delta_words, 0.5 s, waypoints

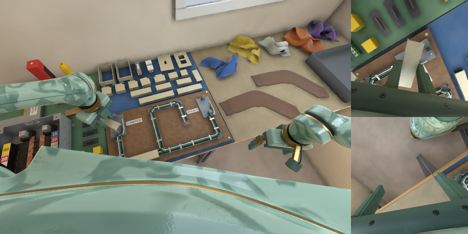R 330 532 142, 0 100 -1, -99 0 14, 110. L -275 546 258, -1 100 0, 44 0 90, 30. Base. Camera 646, 0 89 45, 100 0 0

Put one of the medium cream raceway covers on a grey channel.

R right 0 L right 8 down 7 near 85 cw 40 close 8 B500500500
